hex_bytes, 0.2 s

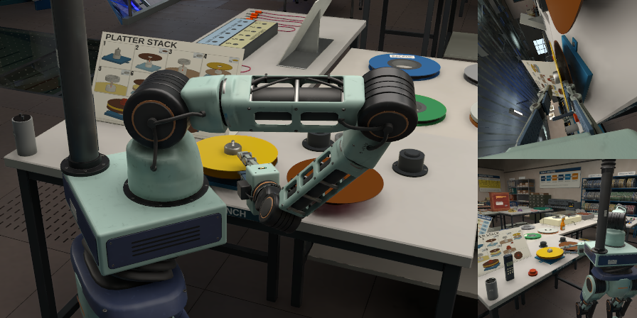R 19 693 1344, -25 11 96, 3 99 -11, 29. Base. Camera 768, 0 45 89, 100 -1 0

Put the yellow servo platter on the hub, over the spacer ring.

7FE8057D5800800800CA2800800800
